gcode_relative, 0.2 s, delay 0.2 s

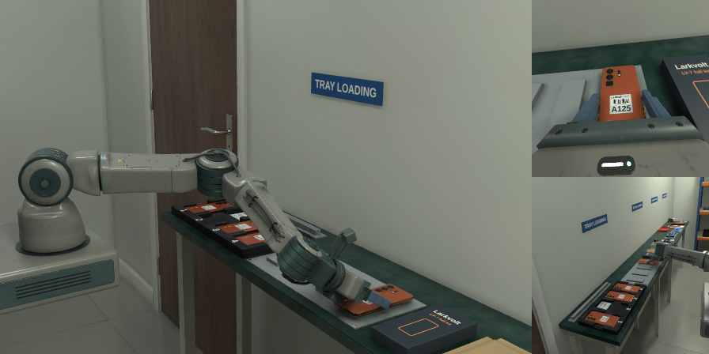R 574 -519 31, 84 -4 -55, -4 -100 0, 77. Base. Camera -320 -1430 618, 55 80 -25, 83 -56 0

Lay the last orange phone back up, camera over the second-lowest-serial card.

G91 G1 X0.3 Y0.8 Z13.1 A0.0 B0.0 C0.0 S69.5
